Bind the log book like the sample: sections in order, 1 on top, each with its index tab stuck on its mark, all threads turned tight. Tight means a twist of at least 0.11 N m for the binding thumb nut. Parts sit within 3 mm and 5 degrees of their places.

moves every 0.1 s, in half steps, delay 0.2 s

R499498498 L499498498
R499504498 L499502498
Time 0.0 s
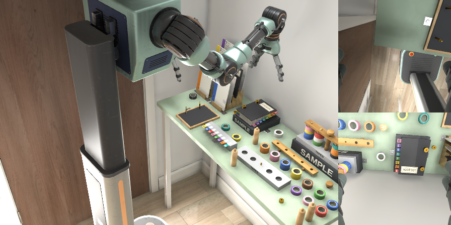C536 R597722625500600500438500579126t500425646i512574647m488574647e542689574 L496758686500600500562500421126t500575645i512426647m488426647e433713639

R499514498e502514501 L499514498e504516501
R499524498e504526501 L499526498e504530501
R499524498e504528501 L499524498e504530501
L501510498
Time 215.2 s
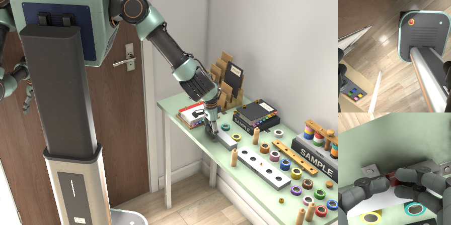C536 R544797622509599506474496596005t500485630i512510631m488506630e521693556 L356770626499600499598501481126t500575645i512426647m488426647e342694551

R501492498
R500482500500498500500i500497499m500499500
R501476511500486500500t500502499i500497499
R503474526500472500500
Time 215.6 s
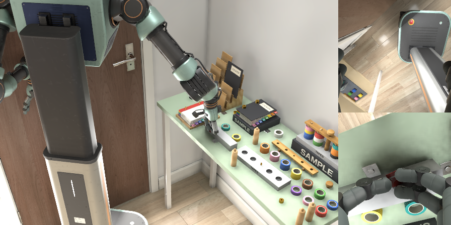C536 R544796622509599506474497596002t500488628i512508630m488506629e522693556 L356770626499600499598501481126t500575645i512426647m488426647e342694551

R507480537500458500500t500503499
R508486546500448500500
R508492548500446500500i500497499
R508492548500444500500
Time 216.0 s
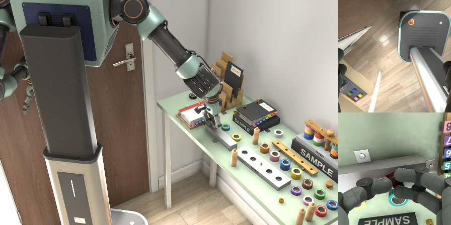C536 R545792627507599508452496588001t500488629i512508630m488506629e525691558 L356770626499600499598501481126t500575645i512426647m488426647e342694551

R508490548500444500500t500503499i500496499m500499500
R508490548500444500500
R508490548500444500500
R510490548500442500500t500504498i500495498m500498500
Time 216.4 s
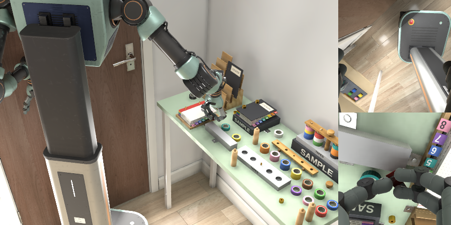C536 R547790638503599510421496562000t500489629i512508631m488505629e524695564 L356770626499600499598501481126t500575645i512426647m488426647e342694551

R510490548501444498500
R507490550501444498500
R506492545500446500500
R508496539500452500500
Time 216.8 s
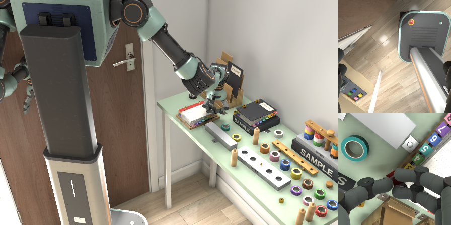C536 R549789648499599510403496524000t500489629i512508631m488503629e523699573 L356770626499600499598501481126t500575645i512426647m488426647e342694551

R503514528500468500500
R501528513500484500500
R499522502
R499508498
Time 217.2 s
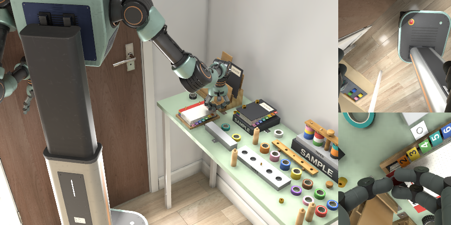C536 R550791655495599509400496496000t500489629i512508631m488503629e521702583 L356770626499600499598501481126t500575645i512426647m488426647e342694551

hold
R498498499
R500498500499502498500
R500504500497504497500
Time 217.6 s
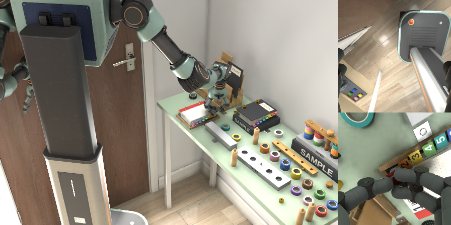C536 R551793655495599509400496494000t500489629i512508631m488503629e520704585 L356770626499600499598501481126t500575645i512426647m488426647e342694551

R501512498497508497500
R501514498
R501512498
hold
